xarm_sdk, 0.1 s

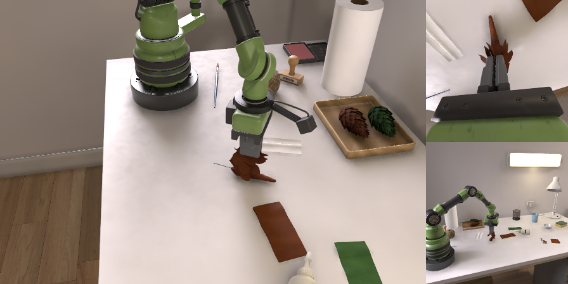R 351 -157 819, 0 0 -100, 25 -97 0, 2. Camera 628 -684 1320, -44 64 -63, 83 56 -1
arm.set_servo_cartesian([350.7, -156.8, 819.2, 179.9, 0.2, 14.5])
arm.set_gripper_position(20)

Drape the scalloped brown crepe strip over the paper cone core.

arm.set_servo_cartesian([351.0, -155.3, 793.5, 179.9, 0.2, 14.4])
arm.set_gripper_position(9)
